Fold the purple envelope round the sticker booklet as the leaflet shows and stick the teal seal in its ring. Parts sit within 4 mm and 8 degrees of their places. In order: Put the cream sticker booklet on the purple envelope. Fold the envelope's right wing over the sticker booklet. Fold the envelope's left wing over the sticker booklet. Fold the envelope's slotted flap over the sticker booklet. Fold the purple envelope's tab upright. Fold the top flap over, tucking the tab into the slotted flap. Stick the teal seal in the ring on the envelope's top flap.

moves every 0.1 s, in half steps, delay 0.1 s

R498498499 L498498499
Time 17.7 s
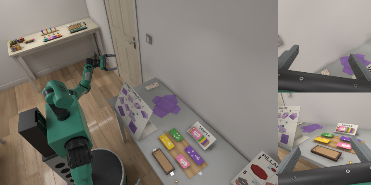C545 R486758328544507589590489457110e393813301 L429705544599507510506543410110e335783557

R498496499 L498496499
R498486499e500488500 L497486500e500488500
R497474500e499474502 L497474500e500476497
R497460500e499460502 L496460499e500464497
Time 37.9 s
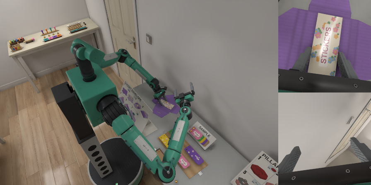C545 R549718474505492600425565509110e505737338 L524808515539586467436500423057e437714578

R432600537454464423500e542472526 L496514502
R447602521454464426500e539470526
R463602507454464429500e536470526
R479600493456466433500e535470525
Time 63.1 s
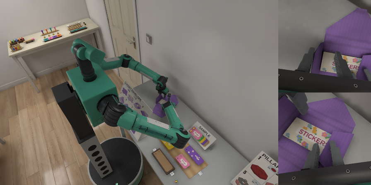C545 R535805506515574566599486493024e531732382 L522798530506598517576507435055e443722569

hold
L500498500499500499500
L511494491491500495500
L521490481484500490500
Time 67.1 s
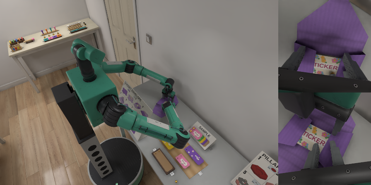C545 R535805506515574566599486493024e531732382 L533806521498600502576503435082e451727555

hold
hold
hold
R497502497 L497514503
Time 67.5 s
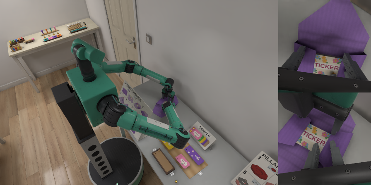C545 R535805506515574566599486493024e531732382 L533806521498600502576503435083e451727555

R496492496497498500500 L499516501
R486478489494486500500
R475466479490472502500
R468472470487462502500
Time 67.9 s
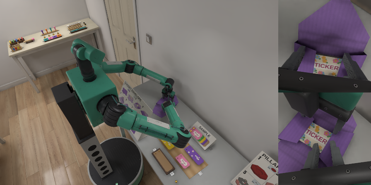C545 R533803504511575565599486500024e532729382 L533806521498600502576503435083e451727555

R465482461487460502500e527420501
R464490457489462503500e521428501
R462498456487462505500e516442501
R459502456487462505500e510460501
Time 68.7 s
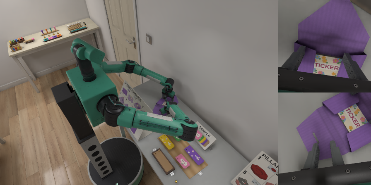C545 R519800485476585547585494553024e538707379 L533806521497600502576503435083e452727555

R462504453487462502500
R464504454489464503500
R466508457489468503500
R477522467493480502500
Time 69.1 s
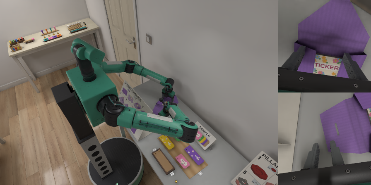C545 R511801475464588532568501573024e538707377 L533806521498600502576503435083e452727555

R484534479
R493532490e499512504
R497520497
R500512503
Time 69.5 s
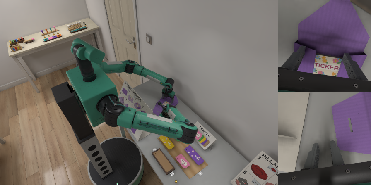C545 R509807471462588528564503577024e538709377 L533806521497600502576503435083e452727555

R499512501
R499508501
hold
hold
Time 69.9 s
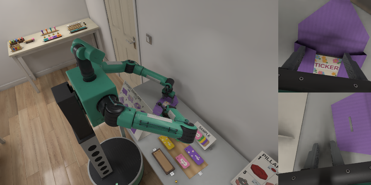C545 R509808471462588528564503577024e538710378 L533806521498600502576503435083e452727555

R503502508 L496516502497500497497
R506502514500502500500
R506502514500502500500
R503500508
R500492506
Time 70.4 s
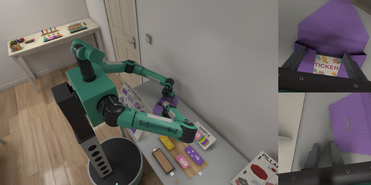C545 R509808473462588528564503577023e538710379 L533806521498600502576503435083e451727555

R500486506
R502478507
R502476507
R503474508
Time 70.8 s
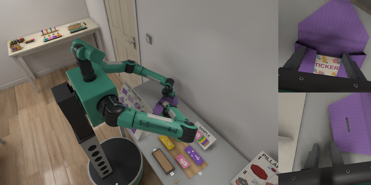C545 R510806473462588528564504577023e538709378 L533806521498600502576503435080e451727555

R503474508
R503474511
R506472514
R509470517503500500500
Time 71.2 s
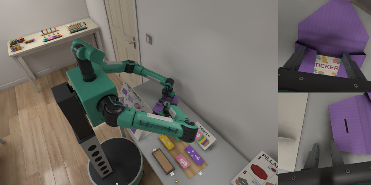C545 R510801474462588528564504577024e538707378 L533806521498600502576503435080e451727555

R513468518506500500500
R518470522509500503500
R522472526511500503500
R528476532516500498500e500500500
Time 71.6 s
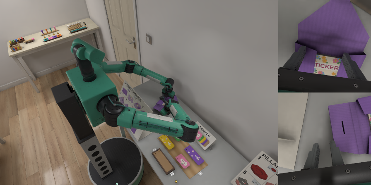C545 R513795476461587530564502577023e538705377 L533806521498600502576503435080e451727555

R531480535520500494500e500498497
R535486539525502491500
R532496536527500489500
R522526524522500491500
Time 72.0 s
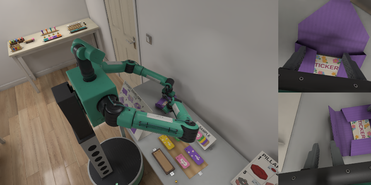C545 R519791483463583542564490576024e538705376 L533806521498600502576503435080e451727555

R510554512518500495500
R503570503513500501500
R503564503506498506500
R504536507
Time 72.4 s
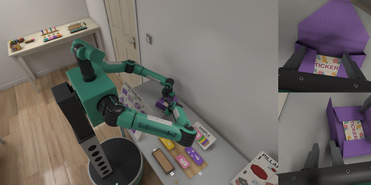C545 R522800486465578552563478575024e536714375 L533806521498600502576503435080e451727555

R507502513
R510486515496500504500
R515486519490500507500
R518488522488500510500
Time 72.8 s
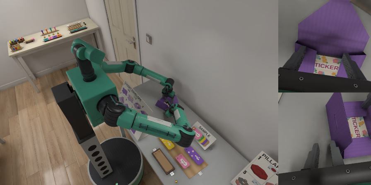C545 R524804488462577552563480575024e535718377 L533806521498600502576503435080e451727555

R518492522486500512500
R518496522485502513500
R516498521482502513500
R512502517483500512500
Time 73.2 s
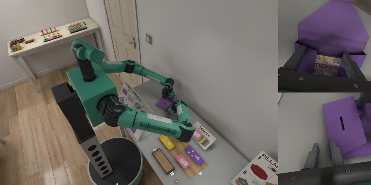C545 R527803492455578544564493577024e537718385 L533806521498600502576503435080e451727555

R504504510488500510500
R502508504
R500510503 L497516500
R502510504499500499500
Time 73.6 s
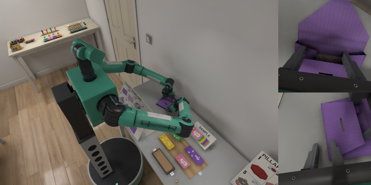C545 R529803494450578537564505576024e537719392 L533806521498600502576503435080e451727555

R503508506
R503508508
R504508510
hold
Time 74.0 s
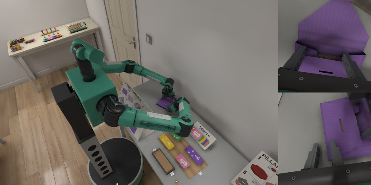C545 R529804494450578537564505577023e537719393 L533806521498600502576503435080e452727555

hold
hold
R499506501 L494516497
R496504499e501496501 L491516495
R486504486e501494487 L480516481
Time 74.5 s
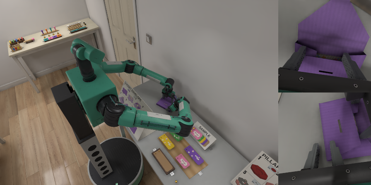C545 R530804495450578537564505577024e537719394 L533806521498600502576503435080e452727555

R474504472e501494476 L468516467
R467504463e499496469 L459516456
R465504461e498496468 L458516454
R465504461e498496470 L461516454
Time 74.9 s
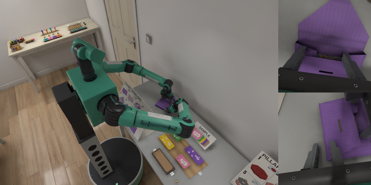C545 R526804491450578537564505577024e537717389 L529806517498600503576503435080e450728557

R467504463 L462516456
R467504463 L462516456
R468504464 L464516460
R477504478 L472516471
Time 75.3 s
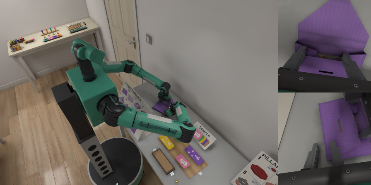C545 R520804483450578537564504576024e537716381 L523806509499600503576503435080e448729558

R488504492
hold
hold
R499504501 L496516496
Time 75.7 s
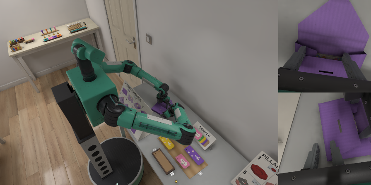C545 R517804480450578537564504576024e536715378 L520806506498600503576503435080e448729558

R500504503 L497514500
R502508504 L499504501
R500510503 L499494501496502499494e500492506
R500512503 L503484506497506497500
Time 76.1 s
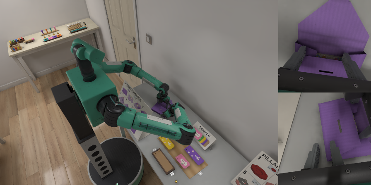C545 R517804480450578537564505577023e536716379 L520806506498600502576503435078e448729558

L509476508500512494493
L514474514500522492500
L516478515500532489494
L519484521501536487500
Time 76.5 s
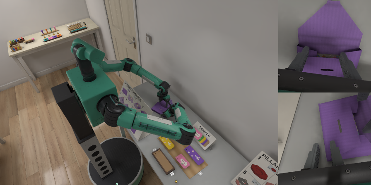C545 R517804480450578537564505577023e536716379 L522802508502600502568500426061e448726560

L520490522503538489494
L522494524503538489500
L522498524501538487493
L522500524501538487500
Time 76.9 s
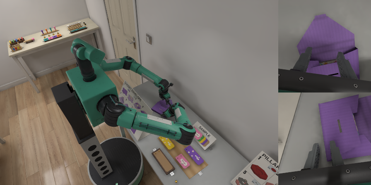C545 R517804480450578537564505577023e536716379 L527800513511599502545497411048e447723563

L520500522504538487494
L522500521504536487500
L522500521501536487493
L522502524501538487500
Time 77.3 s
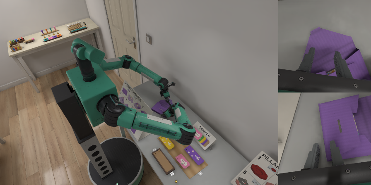C545 R517804480450578537564505577023e536716379 L532800517520598499519496402035e446722566

L520502522503538489494
L522500521503538489500
L520500519501538487493
L520500522501536487500
